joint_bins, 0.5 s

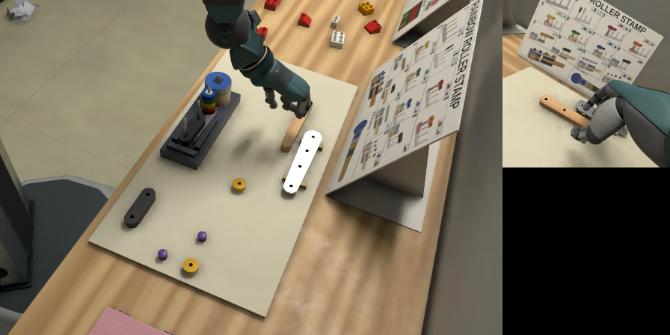R joints 18 76 96 -32 24, 590 -148 81, 15 21 -97, 79 -61 -1, 25, tips 15 19 124, 15 75 125, 7 44 74. Torso joints 858. Base. Camera 289 -805 763, 22 59 -78, 97 -24 10

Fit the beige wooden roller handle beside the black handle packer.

126 144 101 139 132 68 128 128 128 128 128 128 128 128 128 128 128 128 128
